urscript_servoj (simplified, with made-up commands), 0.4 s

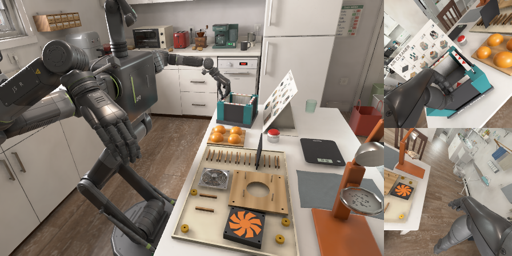R joints 90 108 -51 129 90 -92 41, 274 -456 1160, 0 0 -100, 94 -35 0, 96, tips 15 -12 123, 21 106 124, 4 106 125, -13 107 122, -28 104 102. L joints 109 114 -116 99 100 -46 -32, 303 582 904, 4 1 -100, -98 18 -3, 1, tips 15 -37 124, 24 -54 125, 6 -53 125, -10 -43 56, -22 -42 51. Torso joints 308. Base. Camera 600 -840 1452, -31 83 -47, 95 32 -6
right: servoj([1.5751, 1.8799, -0.8830, 2.2454, 1.5650, -1.5989, 0.7121])
right: rq_move(0)
right: set_thumb([0.015, -0.012, 0.123])
right: set_index([0.021, 0.106, 0.124])
right: set_middle([0.004, 0.106, 0.125])
right: set_ring([-0.013, 0.107, 0.122])
right: set_little([-0.028, 0.104, 0.102])
left: servoj([1.9100, 1.9850, -2.0321, 1.7260, 1.7525, -0.8038, -0.5567])
left: rq_move(251)
left: set_thumb([0.015, -0.037, 0.124])
left: set_index([0.024, -0.054, 0.125])
left: set_middle([0.006, -0.053, 0.125])
left: set_ring([-0.010, -0.043, 0.056])
left: set_little([-0.022, -0.042, 0.051])
set_torso([0.308])
set_base([0.000, 0.000, 0.0000])

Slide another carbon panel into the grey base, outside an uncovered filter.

right: servoj([1.5749, 1.8786, -0.8821, 2.2452, 1.5650, -1.6001, 0.7127])
left: servoj([1.9116, 1.9865, -2.0348, 1.7240, 1.7547, -0.8020, -0.5619])
left: rq_move(244)
left: set_thumb([0.015, -0.035, 0.125])
left: set_index([0.024, -0.055, 0.125])
left: set_middle([0.006, -0.055, 0.125])
left: set_ring([-0.010, -0.042, 0.056])
set_base([0.000, 0.000, 0.0002])
